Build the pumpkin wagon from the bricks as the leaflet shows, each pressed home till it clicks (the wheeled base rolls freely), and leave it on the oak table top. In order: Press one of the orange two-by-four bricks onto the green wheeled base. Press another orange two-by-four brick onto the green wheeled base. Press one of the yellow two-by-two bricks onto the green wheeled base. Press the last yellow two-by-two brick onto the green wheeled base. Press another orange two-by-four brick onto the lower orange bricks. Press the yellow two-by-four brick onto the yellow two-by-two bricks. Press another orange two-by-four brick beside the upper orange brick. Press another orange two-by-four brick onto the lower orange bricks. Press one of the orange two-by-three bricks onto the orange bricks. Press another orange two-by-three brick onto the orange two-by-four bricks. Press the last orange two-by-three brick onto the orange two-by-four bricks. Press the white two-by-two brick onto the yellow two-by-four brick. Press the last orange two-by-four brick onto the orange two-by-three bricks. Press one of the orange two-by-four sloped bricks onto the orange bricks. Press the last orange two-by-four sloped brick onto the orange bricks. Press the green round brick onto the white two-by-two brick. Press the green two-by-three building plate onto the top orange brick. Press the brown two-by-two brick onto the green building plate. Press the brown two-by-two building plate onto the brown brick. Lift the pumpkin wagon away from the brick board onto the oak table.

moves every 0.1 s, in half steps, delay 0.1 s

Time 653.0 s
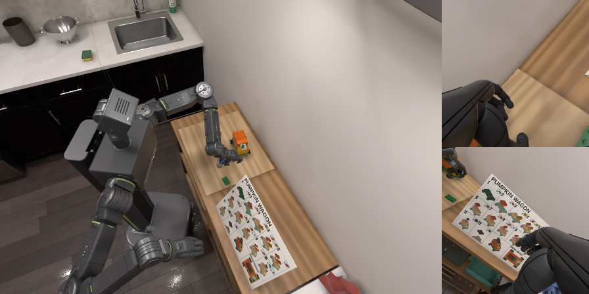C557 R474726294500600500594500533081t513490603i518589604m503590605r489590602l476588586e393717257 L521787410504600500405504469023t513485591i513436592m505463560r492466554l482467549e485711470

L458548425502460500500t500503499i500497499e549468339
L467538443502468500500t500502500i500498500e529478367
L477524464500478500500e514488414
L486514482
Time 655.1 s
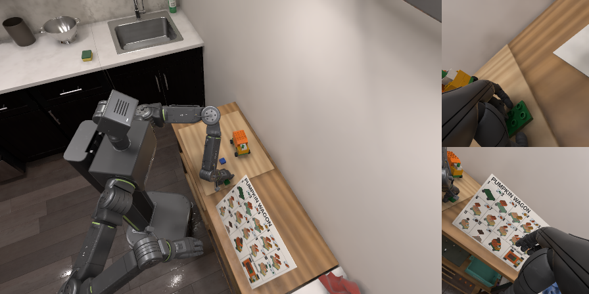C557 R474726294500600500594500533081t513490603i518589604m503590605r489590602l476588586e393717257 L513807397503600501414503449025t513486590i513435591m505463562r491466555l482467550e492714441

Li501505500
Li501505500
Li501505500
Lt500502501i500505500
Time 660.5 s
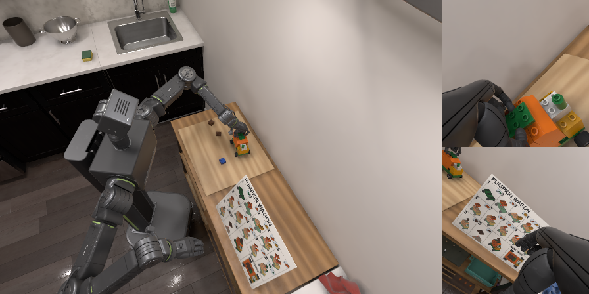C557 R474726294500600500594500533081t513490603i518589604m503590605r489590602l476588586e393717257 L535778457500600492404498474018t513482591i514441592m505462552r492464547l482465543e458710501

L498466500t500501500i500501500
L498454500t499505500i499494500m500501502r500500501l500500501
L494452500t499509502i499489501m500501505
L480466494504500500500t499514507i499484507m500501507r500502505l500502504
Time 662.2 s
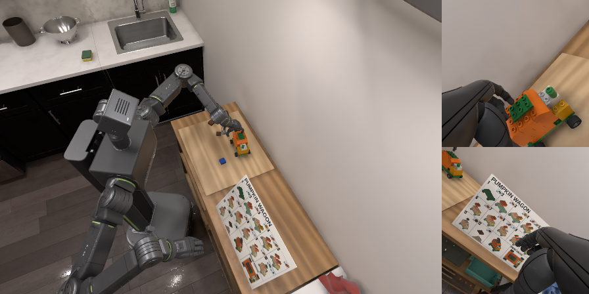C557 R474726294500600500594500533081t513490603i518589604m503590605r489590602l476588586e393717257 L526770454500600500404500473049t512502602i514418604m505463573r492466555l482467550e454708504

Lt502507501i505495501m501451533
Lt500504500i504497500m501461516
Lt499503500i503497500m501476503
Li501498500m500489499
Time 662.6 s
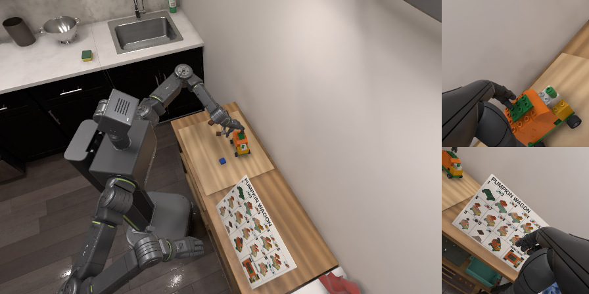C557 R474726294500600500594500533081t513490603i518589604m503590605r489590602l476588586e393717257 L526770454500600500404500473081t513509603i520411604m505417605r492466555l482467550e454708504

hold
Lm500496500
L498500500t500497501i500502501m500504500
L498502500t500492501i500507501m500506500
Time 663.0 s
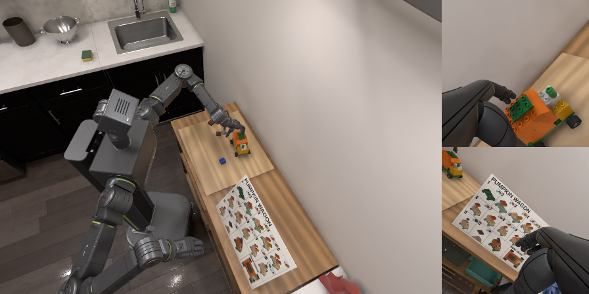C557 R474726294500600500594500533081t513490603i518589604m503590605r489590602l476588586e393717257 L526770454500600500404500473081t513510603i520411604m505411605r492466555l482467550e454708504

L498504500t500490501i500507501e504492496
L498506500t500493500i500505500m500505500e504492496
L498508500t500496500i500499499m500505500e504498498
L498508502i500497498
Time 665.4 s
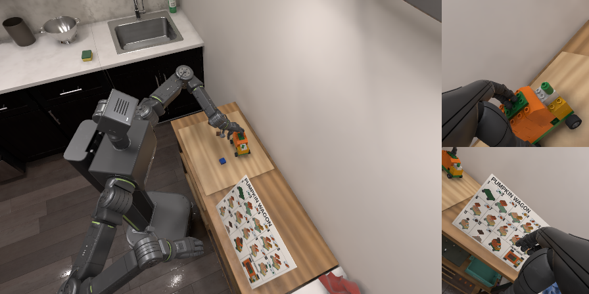C557 R474726294500600500594500533081t513490603i518589604m503590605r489590602l476588586e393717257 L526775454505600501404505473065t513499605i520419604m505424604r492466555l482467550e455710504

L496488500i500503499m500496502
L494482504t500497500i500510502m500505501
L492472508t500491499i500511502m500511499
L482474522500498500500t500490499i500510502
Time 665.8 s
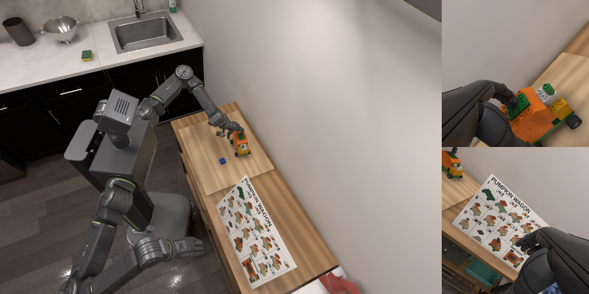C557 R474726294500600500594500533081t513490603i518589604m503590605r489590602l476588586e393717257 L526772455504600501404504473057t513497605i520428604m505426606r492466555l482467550e453709504

L465484545500494500500m500504499
L447502569500490500500m500502500
L436516587500486500500t500496500i500503500m500503500
L430530597500480500500t500499500i500500501m500502500
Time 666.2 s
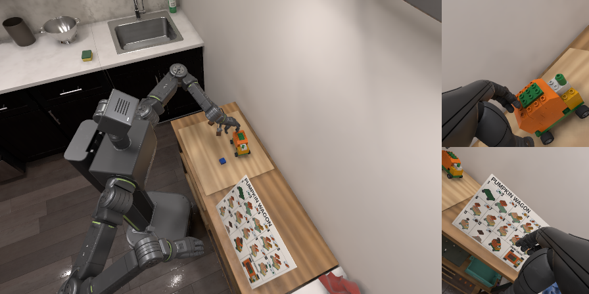C557 R474726294500600500594500533081t513490603i518589604m503590605r489590602l476588586e393717257 L519771464505600501405505468044t513489604i520433605m505432605r492466555l482467550e442712510

L428542597500476502500i500499500
L428552597500472502500e404534520
L428556595500468502500e408532512
L430558593500464502500
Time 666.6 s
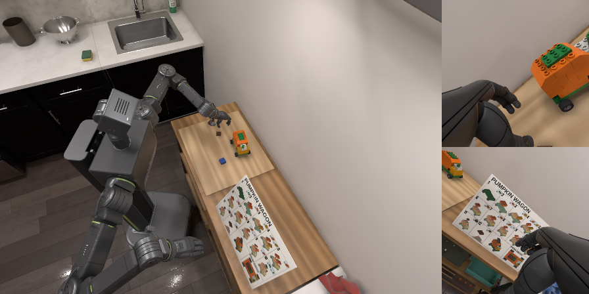C557 R474726294500600500594500533081t513490603i518589604m503590605r489590602l476588586e393717257 L507779481504600501411504454043t513488604i520433605m505433605r492466555l482467550e425718514

L430556591500460500500
L434556587502458500500e448504501
L438552581502458502500
L449542569502462502500
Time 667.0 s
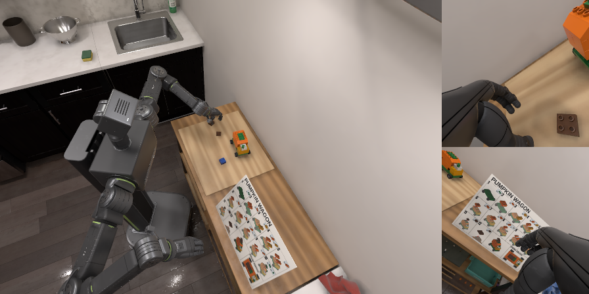C557 R474726294500600500594500533081t513490603i518589604m503590605r489590602l476588586e394717257 L496789496503600502425504434043t513488604i520432605m505433605r492466555l482467550e414720514

L461532551500470502500
L475520533500480500500
hold
L494502506
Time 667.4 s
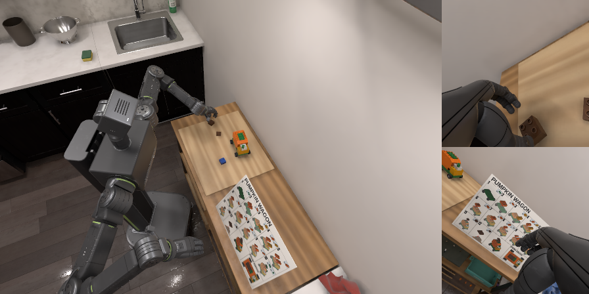C557 R474726294500600500594500533081t513490603i518589604m503590605r489590602l476588586e394717257 L491793503503600502435503424043t513488604i520432605m505433605r492466555l482467550e411719514

hold
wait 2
L498510498
L496522498e520490502
L496532496
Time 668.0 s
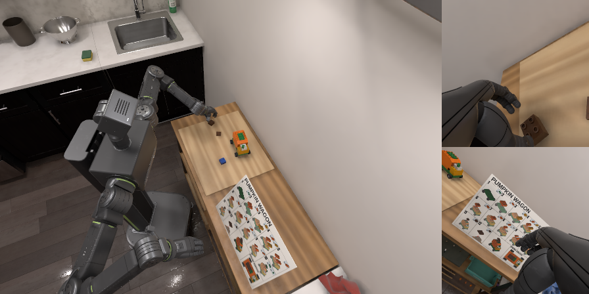C557 R474726294500600500594500533081t513490603i518589604m503590605r489590602l476588586e394717257 L490794503502600502435503424043t513488604i520432605m505433605r492466555l482467550e412719514

L498536498t500498500i500503500m500502500
L498532498t500495500i500505500m500505500
L498524500
L498514500t500496500i500505500m500505500
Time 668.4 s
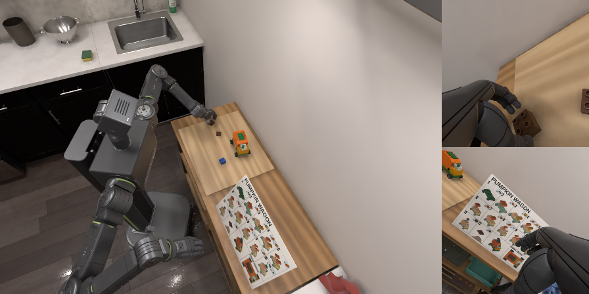C557 R474726294500600500594500533081t513490603i518589604m503590605r489590602l476588586e393717257 L490800503502600502435503424037t513486604i520436605m505436605r492466555l482467550e416718515

Lt500497500i500505500m500505500
Lt500497500m500505500
Lt500497500i500504500m500505500
Lt499501500i500505500m500499500
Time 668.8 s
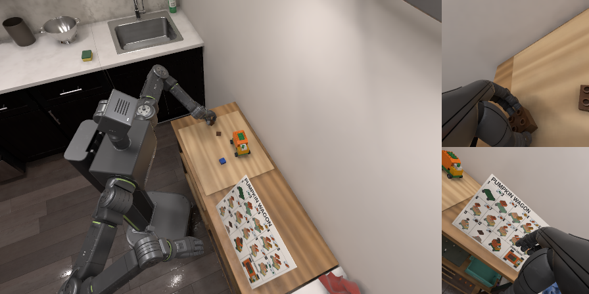C557 R474726294500600500594500533081t513490603i518589604m503590605r489590602l476588586e393717257 L490801503502600502435503424030t513483604i520441605m505441605r492466555l482467550e417718515

Lt500499500i499500500m500501500
Lt500491499i499503500m500504499r500500499l501500499
Lt501483496i499505498m500508497r500500497l501500498
L498490500t502480495i499509498m500509497
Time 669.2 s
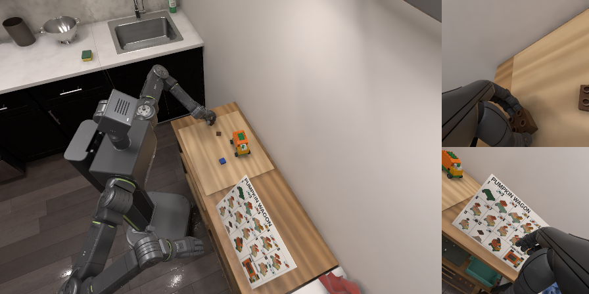C557 R474726294500600500594500533081t513490603i518589604m503590605r489590602l476588586e393717257 L490801503502600502435503424028t513483604i520442606m505442605r492466555l482467549e417718515

L498474500l501500498
L506452492500504500500t501481495i499510497m499511496r499500498l500500498
L518432480500512500500r499500498
L537422461500524500500r500500498l500500498
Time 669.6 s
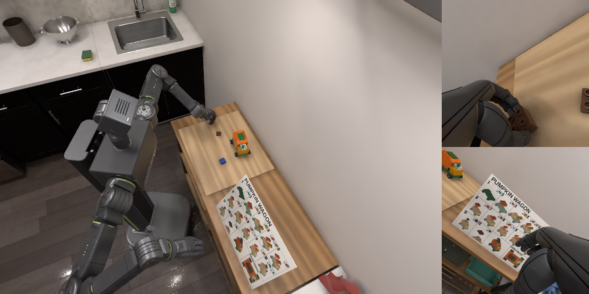C557 R474726294500600500594500533081t513490603i518589604m503590605r489590602l476588586e393717257 L491797502502600502434503425026t513481604i520442605m505442605r492466552l483467547e414718515

L557426443500536500500i499509498m500510497r500500498
L573432427500544500500
L584434416500546500500r500500498l500499498
L588436412500544500500
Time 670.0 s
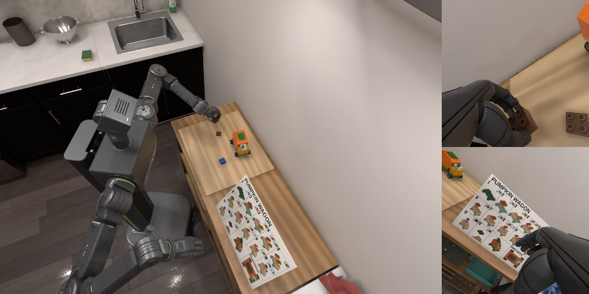C557 R474726294500600500594500533081t513490603i518589604m503590605r489590602l476588586e393717257 L501784493502600502420503440026t513481604i520442605m505443605r492466550l482467545e420717514

L588436410500540500500
L590440408500536498500
L590446406498532498500r500499499l500499499
L592456406498528498500
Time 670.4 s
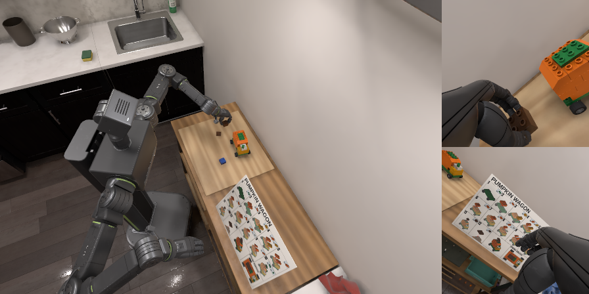C557 R474726294500600500594500533081t513490603i518589604m503590605r489590602l476588586e393717257 L516774477503600502408503460026t513482604i520442605m505443605r492466548l482466544e436716512

Re500500498 L590466408498522498500e607480460
L578482420500516498500
L559496439500510498500r499499499
L537504463
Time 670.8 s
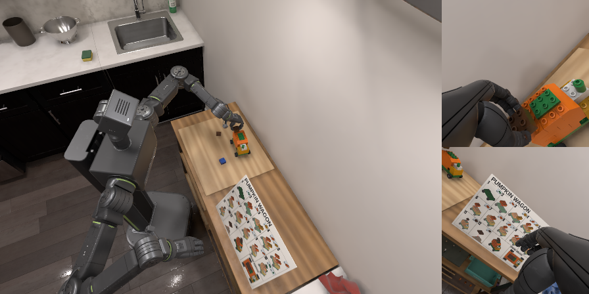C557 R474726294500600500594500533081t513490603i518589604m503590605r489590602l476588586e393717257 L531769462503600501404503472026t513482604i520442605m505443605r492465548l482465543e452713505

L516506482
hold
L498500500
hold
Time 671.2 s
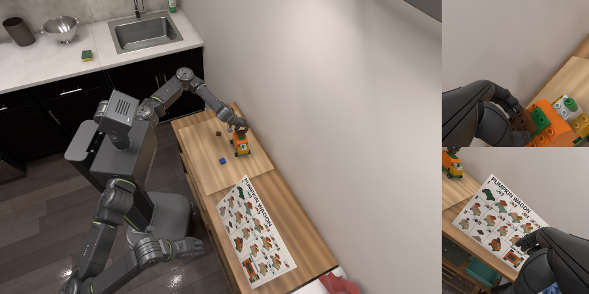C557 R474726294500600500594500533081t513490603i518589604m503590605r489590602l476588586e393717257 L535770459503600501404503473026t513482604i520442605m505443605r491465547l482465543e455713503

hold
L500504500500502500500
L502508500502502500500
L502512500
L500514502
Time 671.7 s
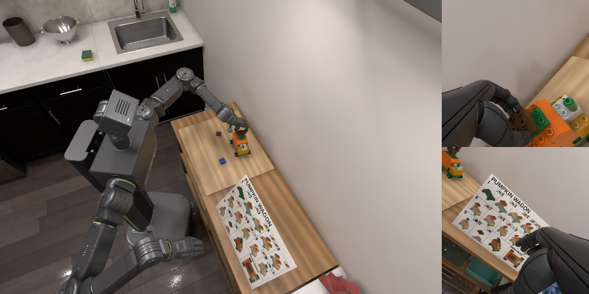C557 R474726294500600500594500533081t513490603i518589604m503590605r489590602l476588586e393717257 L535771459503600501403504474026t513482604i520442605m505443605r491465547l482465543e456713503

hold
hold
hold
hold
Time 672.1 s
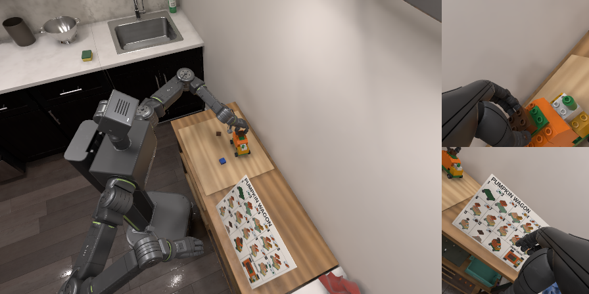C557 R474726294500600500594500533081t513490603i518589604m503590605r489590602l476588586e393717257 L535772459504600501403504474026t513482604i520442605m505443605r491465547l482465543e456714503

L498504500t502476493i499511497m499512496r500499500
L498508500t504466486i498517494m499517492
L498512502t504465485m499518492
L498514502500500502500t504464485i498518494
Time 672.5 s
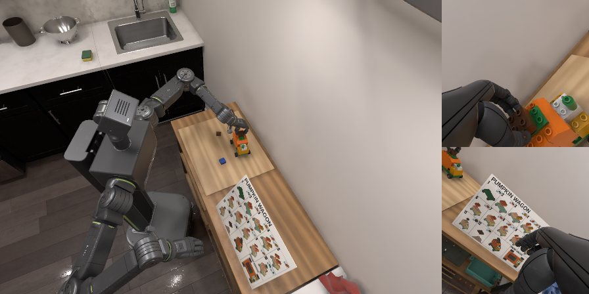C557 R474726294500600500594500533081t513490603i518589604m503590605r489590602l476588586e393717257 L535772459504600501403504474025t513481604i519443605m505443605r491464547l482465543e456714503

L498518504
L498520504
hold
hold
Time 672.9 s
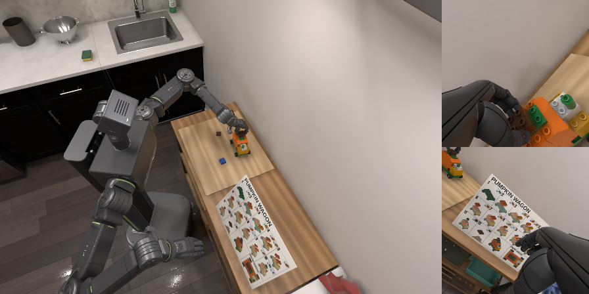C557 R474726294500600500594500533081t513490603i518589604m503590605r489590602l476588586e393717257 L535773459503600501403504474025t513481604i519443605m504443605r491464547l482465543e456714503

hold
L498506502t503472490i499514496m500514495
L498500500500500500500t501490498i500505499m500505499
L498498500t500501500i500499500m500499500
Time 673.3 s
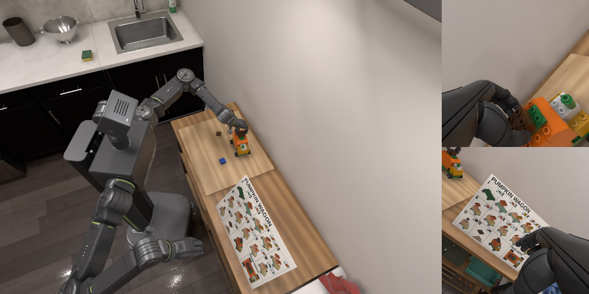C557 R474726294500600500594500533081t513490603i518589604m503590605r489590602l476588586e393717257 L535773459503600502403503474026t513481604i520443605m504443605r491464547l482465543e456714503

Lt500501500
Lt500501500i500498500m500498500
L498496500t500501500i500498500m500498500
L498486500t500505500i500494500m500494500r500501501l500500501
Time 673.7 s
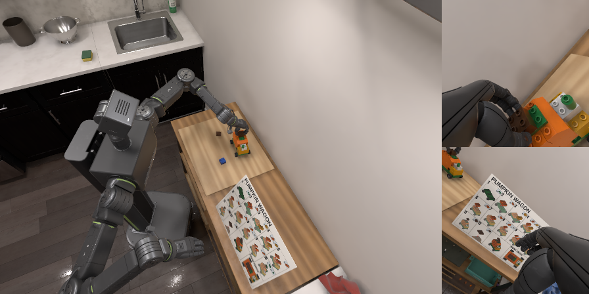C557 R474726294500600500594500533081t513490603i518589604m503590605r489590602l476588586e393717257 L535773459503600501403503474030t513484604i520440605m504441605r491464547l482465543e456714503

L498474500i500494500m501494500r500500503l501502502
L498464502t500503500i500496500m501496500r500501503l500502504
L498462502i500499500r500502504l500501503
L498472500t500499500r500502505l500500502
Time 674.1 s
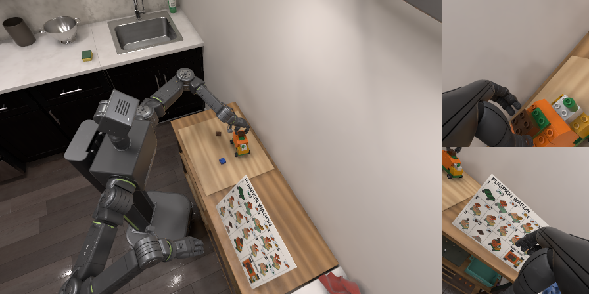C557 R474726294500600500594500533081t513490603i518589604m503590605r489590602l476588586e393717257 L535769459503600501403504474040t512488604i520435605m505435605r491465550l482467546e455713503

Lr500501504l501500501
L498494500r500500503l501500501
Ll500500501
Lr500500501l500500501
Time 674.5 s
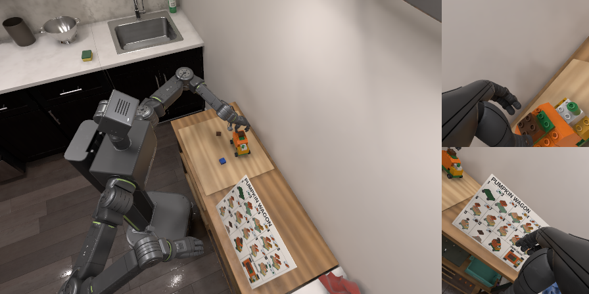C557 R474726294500600500594500533081t513490603i518589604m503590605r489590602l476588586e393717257 L535766459503600502403503474039t513487604i520435605m505435605r492466555l482467548e455712503

Lr500500501l500500501
Li500499500m500501500
Lt500505501i499493501m500509496
Lt500514501i496484501m499521483l500500501
Lt500520499i495480499m500527466
Lt500519498i495483498m501518466
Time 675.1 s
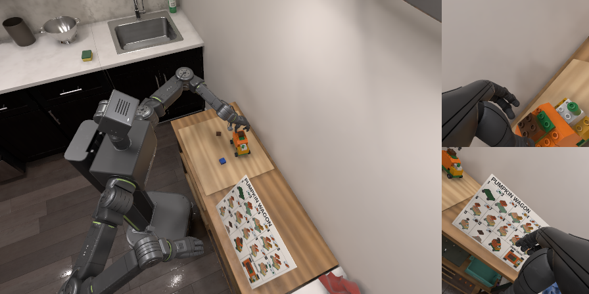C557 R474726294500600500594500533081t513490603i518589604m503590605r489590602l476588586e393717257 L535766459503600502403503474048t512498605i517421606m504456589r492466555l482467549e455712503

Li496490498m501508476l501500501
Lm500501489
Lm500501495
Lm500500497
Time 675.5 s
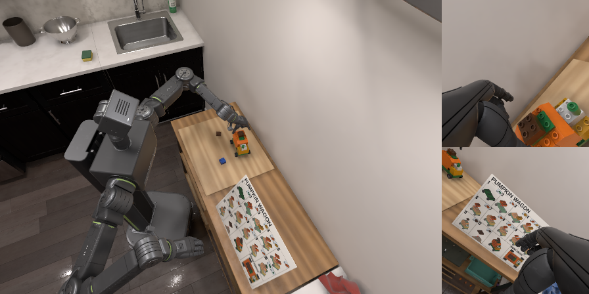C557 R474726294500600500594500533081t513490603i518589604m503590605r489590602l476588586e393717257 L535766459503600502403503474060t512511603i513412604m505463564r492466555l482467550e455712503

L492502504500502500500t500492500i499505501
L480504512500506500500t500488497i500510497
L460510525500510500500t500488494i500512492
L441516539500516500500t500488488i500509489
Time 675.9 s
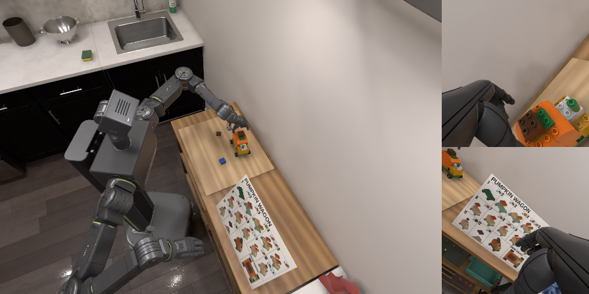C557 R474726294500600500594500533081t513490603i518589604m503590605r489590602l476588586e393717257 L533767460503600502403503477043t513499601i513424603m505463563r492466556l482467550e452713505

L423530552500520500500t500489489i500509488
L411546560498524500500t500496498i500502500m500500499
L407564562498524500500t500490499i501510499m500500498r500500498l500500499
L411580558498524500500t500498498i500502497m500501500r501500500l500500501
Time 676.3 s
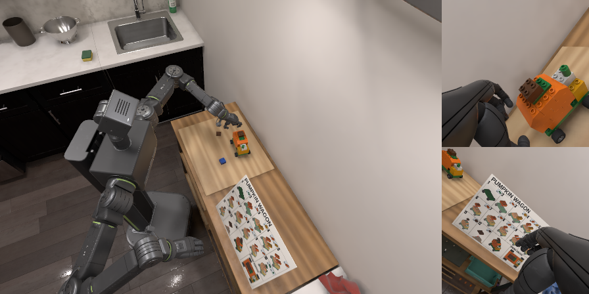C557 R474726294500600500594500533081t513490603i518589604m503590605r489590602l476588586e393717257 L519774470504600501401504490031t513490594i513431596m505463562r492466555l482467550e435716512

L421590552500520500500t500499496i500501495r500500501l500500501
L429594545500518500500t500502497i500498497m500500501r500500501l500500501
L441584537500516502500t500501499
L455568529500512502500i500501500
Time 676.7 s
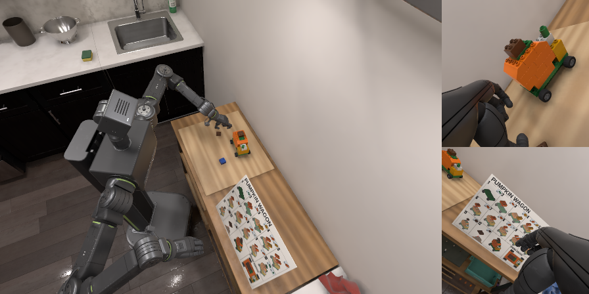C557 R474726294500600500594500533081t513490603i518589604m503590605r489590602l476588586e393717257 L507789478504600500400504501028t513488590i513433592m505464563r492466556l482467551e422717514

L470544519500508500500
L482524510
hold
hold
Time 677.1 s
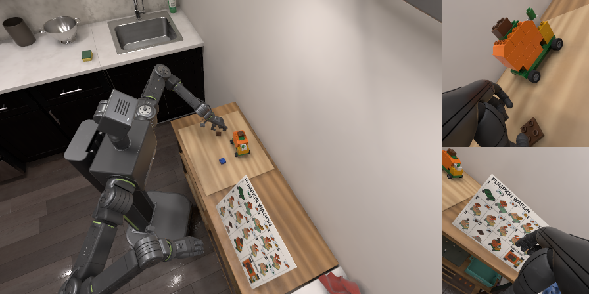C557 R474726294500600500594500533081t513490603i518589604m503590605r489590602l476588586e393717257 L503795480504600500400504505027t513488591i513433592m505463563r492466556l482467551e420717514

hold
L498514498
L498530498
L496546498
L496550498
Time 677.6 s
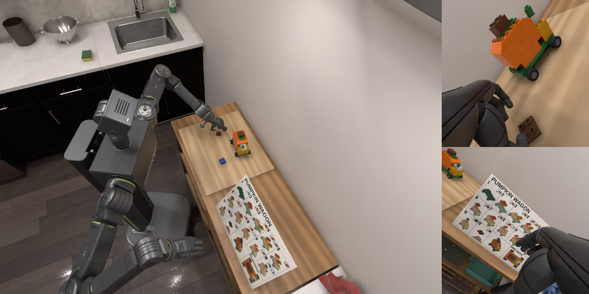C557 R474726294500600500594500533081t513490603i518589604m503590605r489590602l476588586e393717257 L503798480504600500400504504027t513488591i513433592m505463563r492466556l482467551e423718514

L496544500
L498532500
L498524500500500500500
L498518500
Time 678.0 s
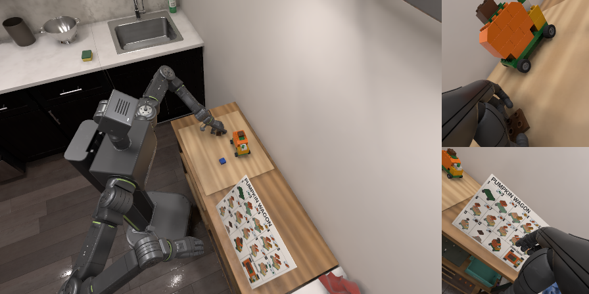C557 R474726294500600500594500533081t513490603i518589604m503590605r489590602l476588586e393717257 L503806480504600500400504505027t513488591i513433592m505463563r492466556l482467551e426719514

hold
L498510500t501498500i500503500
Lt502496500i501505500
hold
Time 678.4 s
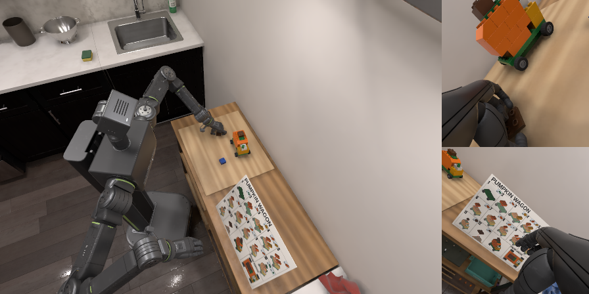C557 R473726294500600500594500533081t513490603i518589604m503590605r489590602l476588586e393717257 L502807480503600500400503505025t512487590i513435591m505463563r492466556l482467551e427719514

Li501505500
Li500505500
Li500505500
Lt501502501i500505501
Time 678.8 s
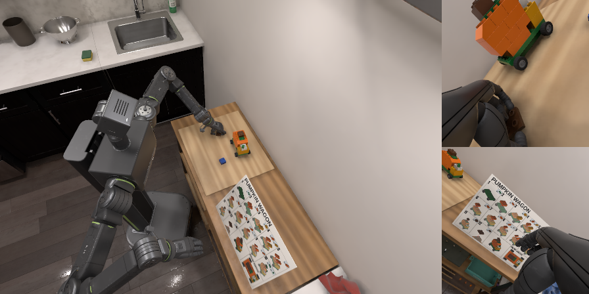C557 R473726294500600500594500533081t513490603i518589604m503590605r489590602l476588586e393717257 L502807480503600500400503505021t512485590i514440591m505463563r492466556l482467551e427719514

Li501504501
Li500504501
Lt501497500i500502499l500500499
Lt502492499i501505498m500500498r500500498l500500498
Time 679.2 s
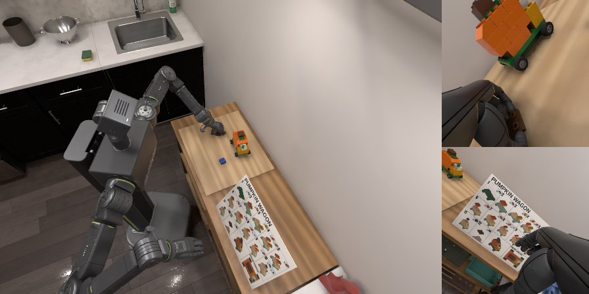C557 R474726294500600500594500533081t513490603i518589604m503590605r489590602l476588586e393717257 L503807480503600500400503505020t512486590i514443592m505463563r492466556l482467551e427719514

Lt502487498i502509496m500500497l501500498
Li502510496r500500497l501500498
Lt502489498i502512495m500500497l501500498
Lt501489498m500500497r500500498
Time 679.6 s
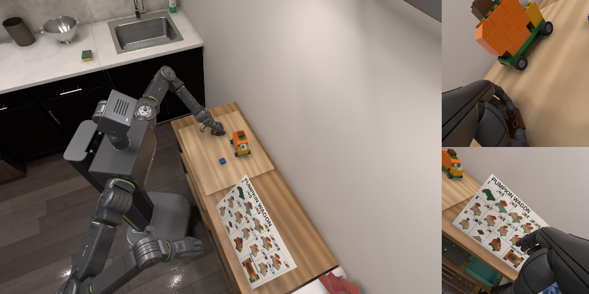C557 R473726294500600500594500533081t513490603i518589604m503590605r489590602l476588586e393717257 L502807480503600500400503505017t513482590i515442591m505463559r492466553l483467548e427719514

Lr500500498l500500498
hold
Lm500500497r500500498l500500498
hold
L502500502r500500498l500499498
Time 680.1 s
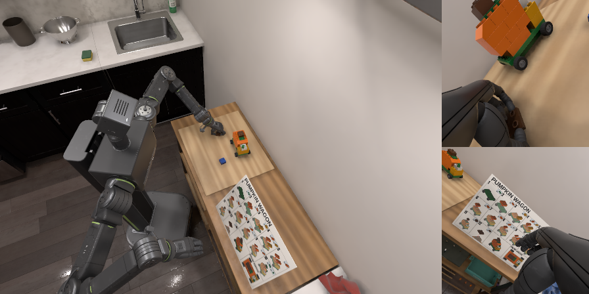C557 R473726294500600500594500533081t513490603i518589604m503590605r489590602l476588586e393717257 L502807480503600500400503504017t513482590i515442591m505463556r492467551l482467546e427719514

L502488502m500500498r500500498
L504466502
L506436498500498500500
L516410490498494500500t501489496i502513495m500499499r500499499l500499499
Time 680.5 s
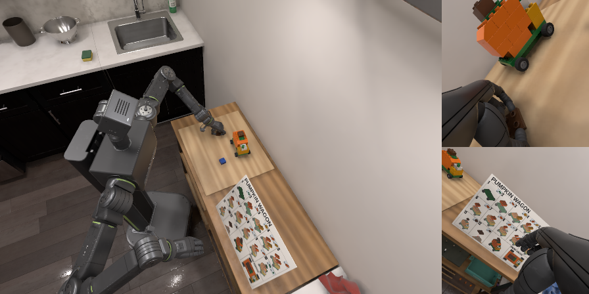C557 R474726294500600500594500533081t513490603i518589604m503590605r489590602l476588586e394717257 L503804480503600500400503504016t513482591i515443591m505463554r492467549l482466544e424718514

L532396477498490502500
L551390467496486502500
L565392461496482504500
L575396454496480504500t501489495r499499499
